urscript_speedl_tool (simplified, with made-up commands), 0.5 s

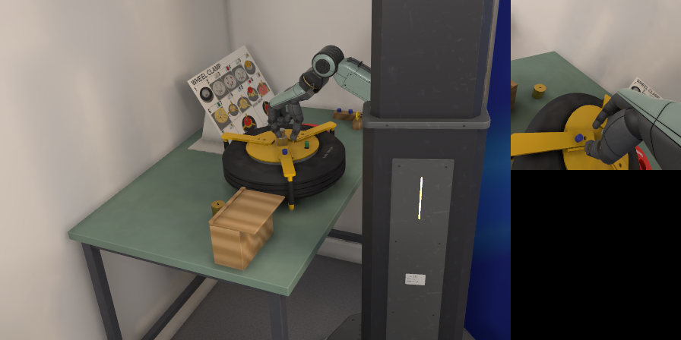R 31 708 1527, -2 100 4, -87 -4 50, 14, tips 19 33 149, 20 79 150, 8 52 89, -13 48 79. Base. Camera 1647, -4 47 88, 100 8 0

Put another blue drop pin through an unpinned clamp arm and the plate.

speedl(in_tool([-0.221, 0.009, -0.016, 0.07, 0.01, 0.34]), a=5)
rq_move(225)
set_thumb([0.000, 0.000, 0.000])
set_index([0.000, 0.000, 0.000])
set_middle([0.000, 0.000, 0.000])
set_ring([0.000, 0.000, 0.000])
set_base([0.000, 0.000, 0.000])
